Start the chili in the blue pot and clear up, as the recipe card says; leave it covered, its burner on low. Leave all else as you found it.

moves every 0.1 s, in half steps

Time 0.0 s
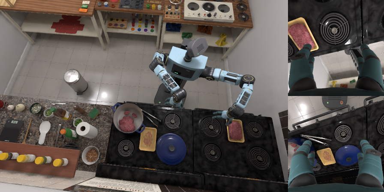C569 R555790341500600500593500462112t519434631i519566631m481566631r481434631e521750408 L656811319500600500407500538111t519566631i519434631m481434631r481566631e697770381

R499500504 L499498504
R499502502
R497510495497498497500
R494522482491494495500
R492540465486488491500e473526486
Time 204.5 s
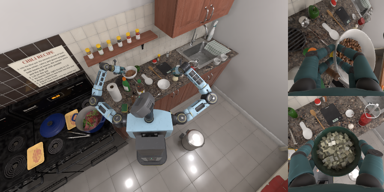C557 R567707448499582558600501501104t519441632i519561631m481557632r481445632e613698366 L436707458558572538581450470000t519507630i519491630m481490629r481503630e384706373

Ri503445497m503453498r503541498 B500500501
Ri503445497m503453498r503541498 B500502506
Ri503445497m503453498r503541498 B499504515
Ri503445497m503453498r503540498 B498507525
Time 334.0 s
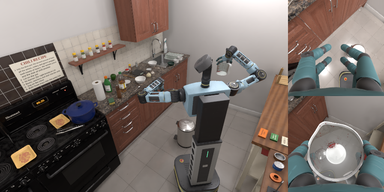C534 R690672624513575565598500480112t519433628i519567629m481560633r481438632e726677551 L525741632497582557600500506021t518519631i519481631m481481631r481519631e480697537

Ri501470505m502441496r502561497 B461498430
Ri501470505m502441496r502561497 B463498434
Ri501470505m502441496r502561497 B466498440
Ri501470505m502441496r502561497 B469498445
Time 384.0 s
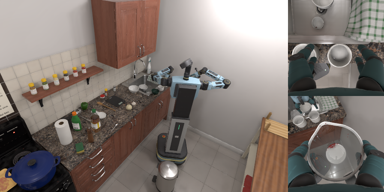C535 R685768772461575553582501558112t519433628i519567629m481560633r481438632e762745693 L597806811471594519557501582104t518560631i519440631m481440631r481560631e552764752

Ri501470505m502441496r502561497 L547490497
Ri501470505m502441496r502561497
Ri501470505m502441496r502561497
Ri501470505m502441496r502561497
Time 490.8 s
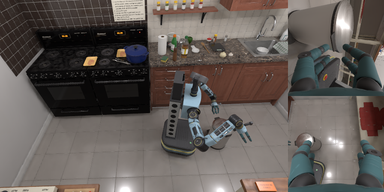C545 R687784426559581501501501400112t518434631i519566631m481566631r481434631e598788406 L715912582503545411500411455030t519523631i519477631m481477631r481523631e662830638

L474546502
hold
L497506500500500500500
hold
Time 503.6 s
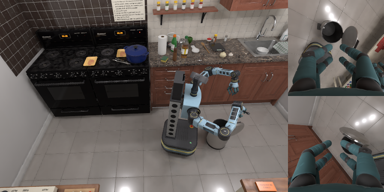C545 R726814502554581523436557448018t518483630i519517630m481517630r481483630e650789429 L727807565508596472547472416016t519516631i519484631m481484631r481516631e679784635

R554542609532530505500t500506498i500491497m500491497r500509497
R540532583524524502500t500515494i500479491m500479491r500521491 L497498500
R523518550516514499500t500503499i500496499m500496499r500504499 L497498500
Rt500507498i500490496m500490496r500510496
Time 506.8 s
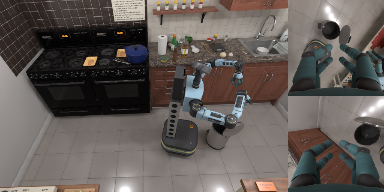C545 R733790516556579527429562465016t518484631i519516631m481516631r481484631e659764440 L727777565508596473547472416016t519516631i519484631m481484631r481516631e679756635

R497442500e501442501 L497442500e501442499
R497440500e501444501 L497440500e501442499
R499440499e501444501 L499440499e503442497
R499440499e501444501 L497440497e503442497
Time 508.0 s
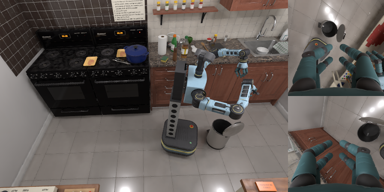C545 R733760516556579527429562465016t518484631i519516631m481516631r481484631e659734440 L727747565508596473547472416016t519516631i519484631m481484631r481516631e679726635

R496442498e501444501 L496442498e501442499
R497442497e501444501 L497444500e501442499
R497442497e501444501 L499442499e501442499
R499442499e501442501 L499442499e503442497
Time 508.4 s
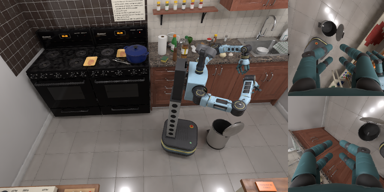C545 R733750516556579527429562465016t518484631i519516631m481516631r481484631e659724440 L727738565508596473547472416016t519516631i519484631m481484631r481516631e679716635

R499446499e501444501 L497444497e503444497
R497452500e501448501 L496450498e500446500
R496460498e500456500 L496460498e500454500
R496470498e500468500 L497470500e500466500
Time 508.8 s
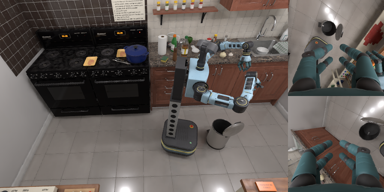C545 R733742516556579527429562465016t518484631i519516631m481516631r481484631e659715440 L727730565508596473547472416016t519516631i519484631m481484631r481516631e679707635

R497480497 L499480499e503480497
hold
hold
L496496498
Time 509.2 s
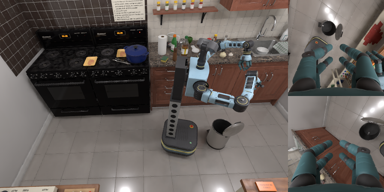C545 R733741516556579527429562465016t518484631i519516631m481516631r481484631e659713440 L727728565508596473547472416016t519516631i519484631m481484631r481516631e679705635

hold
hold
hold
hold
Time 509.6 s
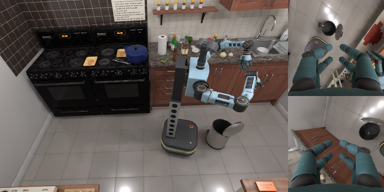C545 R733741516556579527429562465016t518484631i519516631m481516631r481484631e659713440 L727728565508596473547472416016t519516631i519484631m481484631r481516631e679705635

B498500501
B495501502
B490501503
B485502505
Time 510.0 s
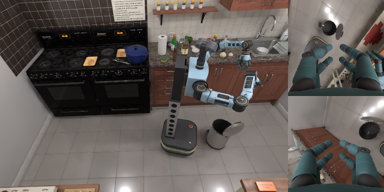C545 R731741518555579527429562465016t518484631i519516631m481516631r481484631e658713441 L725728566508596473547472416016t519516631i519484631m481484631r481516631e677705637

B479503507
R494496500 B475504508
B470504510
B466504511
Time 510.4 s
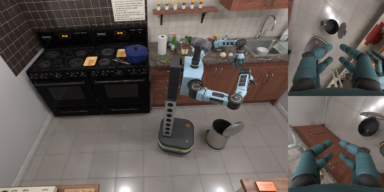C545 R721741525555579529430562463016t518484631i519516631m481516631r481484631e651713446 L713728574509596473550472418016t519516631i519484631m481484631r481516631e665705642

B461504513
B458505514
B453506516
B450506517
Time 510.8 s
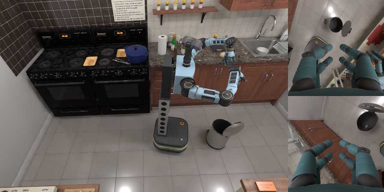C545 R705741537553579531432562460016t518484631i519516631m481516631r481484631e638713454 L695728585510596473553472420016t519516631i519484631m481484631r481516631e645705651

B446506518
B442507519
B439507521
B436507522
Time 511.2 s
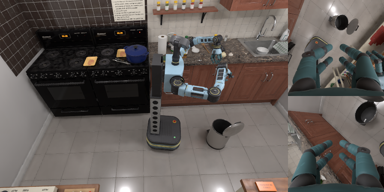C545 R682741552552579534434562456016t518484631i519516631m481516631r481484631e620713465 L669728599511596474557472423016t519516631i519484631m481484631r481516631e616705662

B433507523
B430508523
B429508524
B427508524
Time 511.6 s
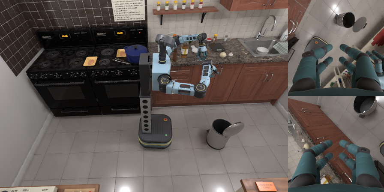C545 R653741567549579537438562452016t518484631i519516631m481516631r481484631e598713477 L637728614513596475562472427016t519516631i519484631m481484631r481516631e581705673

B425508525
B423509526
B422509526
B422509526
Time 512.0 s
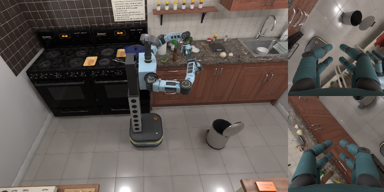C545 R621741582546579541441562448016t518484631i519516631m481516631r481484631e573713488 L601728628515596476568472432016t519516631i519484631m481484631r481516631e541705682

B421508526
B421509527
B421509527
B422509526
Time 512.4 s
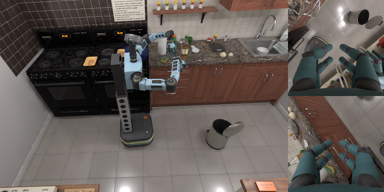C545 R586741595543579544445562443016t518484631i519516631m481516631r481484631e546713497 L564728639517596477573472437016t519516631i519484631m481484631r481516631e500705688

B422508526
B423508526
B424508526
B426508524
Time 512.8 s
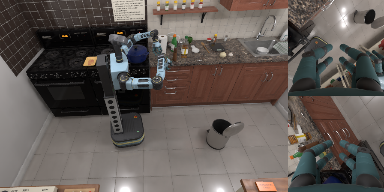C545 R552741605540579547450562439016t518484631i519516631m481516631r481484631e519713504 L526728647518596478577472443016t519516631i519484631m481484631r481516631e459705692

B428508524
B431508523
B433508523
B436508521
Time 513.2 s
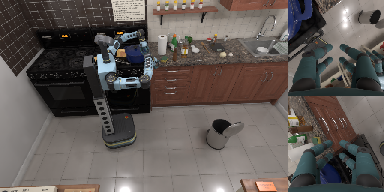C545 R521741612536579550454562436016t518484631i519516631m481516631r481484631e494713509 L492728652520596479581472448016t519516631i519484631m481484631r481516631e421705692

B439507521
B442507519
B445506518
B449506517
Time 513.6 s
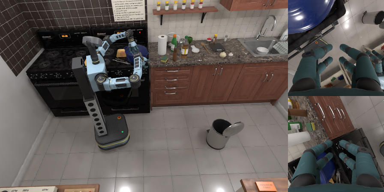C545 R495741616534579552457562434016t518484631i519516631m481516631r481484631e473713512 L464728654521596481583472452016t519516631i519484631m481484631r481516631e390705690

B453505516
B457505515
B461505513
B465505512
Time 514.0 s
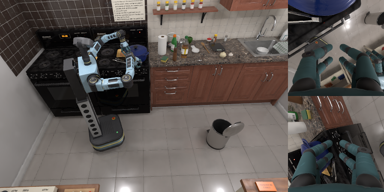C545 R475741618532579553460562432016t518484631i519516631m481516631r481484631e457713513 L443728655522596481585472456016t519516631i519484631m481484631r481516631e366705688

B470504510
B475503509
B479502507
B484502505
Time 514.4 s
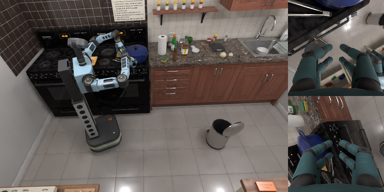C545 R464741619530579554462562431016t518484631i519516631m481516631r481484631e447713514 L431728655522596482586472458016t519516631i519484631m481484631r481516631e352705686

B489502503
B494501502
hold
hold
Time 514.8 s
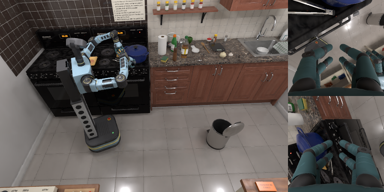C545 R461741619530579554462562431016t518484631i519516631m481516631r481484631e444713514 L428728655522596482587472458016t519516631i519484631m481484631r481516631e348705685

hold
hold
hold
hold
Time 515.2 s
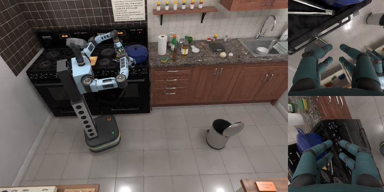C545 R461741619530579554462562431016t518484631i519516631m481516631r481484631e444713514 L428728655522596482587472458016t519516631i519484631m481484631r481516631e348705685

L488508517500496497500
L479518539500492494500
L463534574500486492500
L448544599500482489500
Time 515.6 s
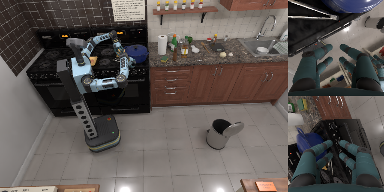C545 R461741619530579554462562431016t518484631i519516631m481516631r481484631e444713514 L424732663526595483588469463016t519516631i519484631m481484631r481516631e342707687

L439552616500478486500
L436554621500476486500
L439554621500476486500
L439554621502476487500
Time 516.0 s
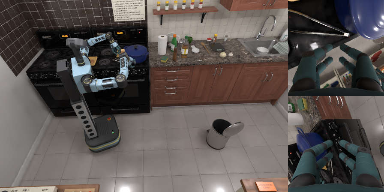C545 R461741619530579554462562431016t518484631i519516631m481516631r481484631e444713514 L414741685537592487589461476016t519516631i519484631m481484631r481516631e323713687

L439554621503476486500
L437554620503476486500
L437554620502476484500
L437554620500476486500e450510482
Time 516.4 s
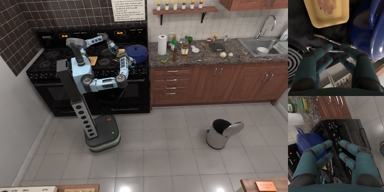C545 R461741619530579554462562431016t518484631i519516631m481516631r481484631e444713514 L404751706546589493588454488016t519516631i519484631m481484631r481516631e310715683

L439554621500476486500e461510485
L440552617502476487500e473510489
L449544601502480487500e483506494
L461534575502484490500e493504496
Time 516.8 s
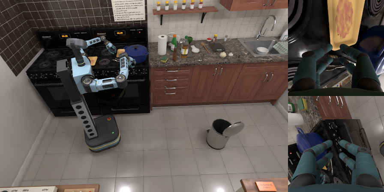C545 R461741619530579554462562431016t518484631i519516631m481516631r481484631e444713514 L395760726553585499585447499016t519516631i519484631m481484631r481516631e304717681

L478518543e499502499
Le500502500
L497500500503498500500
L500498497
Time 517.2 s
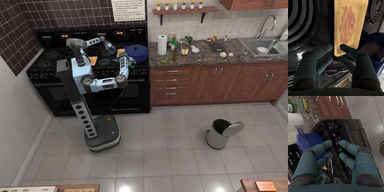C545 R461741619530579554462562431016t518484631i519516631m481516631r481484631e444713514 L393761730555584501584445501016t519516631i519484631m481484631r481516631e303717680

hold
L500500497
L506510497
L513522499
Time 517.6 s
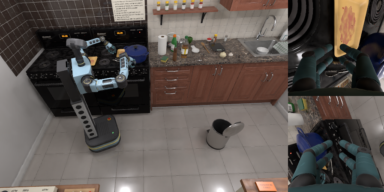C545 R461741619530579554462562431016t518484631i519516631m481516631r481484631e444713514 L393762730555584502584445501016t519516631i519484631m481484631r481516631e304717680

L521536502499502501500
L525544501
L525544501
L523536498
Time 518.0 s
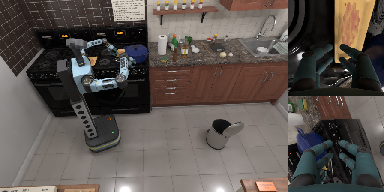C545 R461741619530579554462562431016t518484631i519516631m481516631r481484631e444713514 L398770731554584500584446501016t519516631i519484631m481484631r481516631e308717682

L516526499
L511518497501500499500t500495500i500505500m500504500r500495500
L506510497
L503506497t500494500i500505500m500504500r500495500
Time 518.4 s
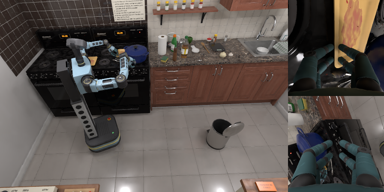C545 R461741619530579554462562431016t518484631i519516631m481516631r481484631e444713514 L400773731554584500584446501008t519512631i519488631m481487631r481512631e310718683

Lt500494500i500505500m500504500r500495500
Lt500499500i500501500m500504500r500495500
L497500497t500496498i500506498m500505498r500495498
Lt500488494i500518491m500516492r500484491
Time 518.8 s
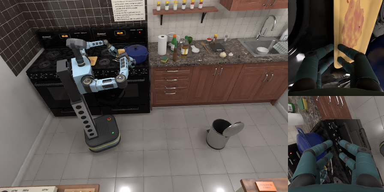C545 R461741619530579554462562431016t518484631i519516631m481516631r481484631e444713514 L400774731554584501584446501005t519510631i519489631m481489631r481510632e310718683

Lt500481490i500528484m500526485r500473484
Lt500480489i500530481m500529482r500470481
Lm500528483r500472482
hold
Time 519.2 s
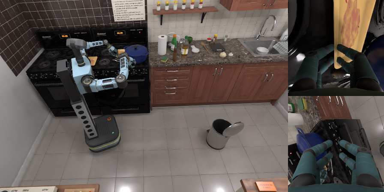C545 R461741619530579554462562431016t518484631i519516631m481516631r481484631e444713514 L400774731554584501584446501001t519508630i519491630m481491630r481508630e310718683

L500498497
hold
hold
hold
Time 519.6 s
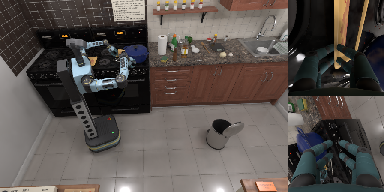C545 R461741619530579554462562431016t518484631i519516631m481516631r481484631e444713514 L400774731554584501584445501000t519508630i519492630m481492630r481508630e310718683

L500498497
hold
hold
R490508515500496500500 L500490497499500496500
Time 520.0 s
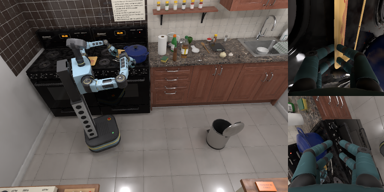C545 R461741619530579554462562431016t518484631i519516631m481516631r481484631e444713514 L400774731555584501584445501000t519507630i519492630m481492629r481507630e310718683

R479520536500490500500 L494480497500500492500
R464538570500482500500 L480468497500500486500
R455548589501476499500 L462460498500500483500
R454546588501478499500 L442452497499500482500i500526484m500525485
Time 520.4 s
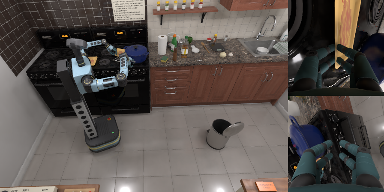C545 R456747631524579557470561427016t518484631i519516631m481516631r481484631e443715522 L396769731561579501579439501000t519507630i519493629m481493629r481508630e305717681

R461536570501482499500e489514546 L428448497500502483500e440508466
R476520539e489502538 L428436497500502486500
R488508514501494499500e495498518 L438424496500500486500
R496500501e498500507 L453406497499500490500
